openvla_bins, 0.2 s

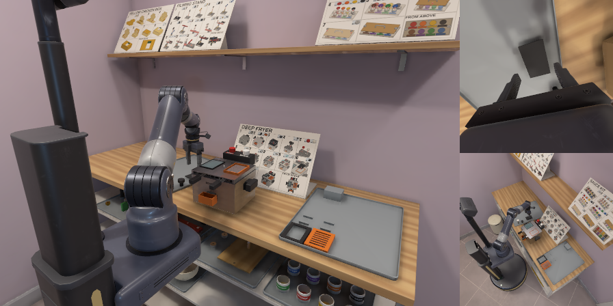R -184 57 1386, 0 95 31, 73 21 -65, 72. Base. Camera 563, 0 -95 -31

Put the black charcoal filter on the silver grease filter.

130 139 134 128 129 128 167 128 128 128
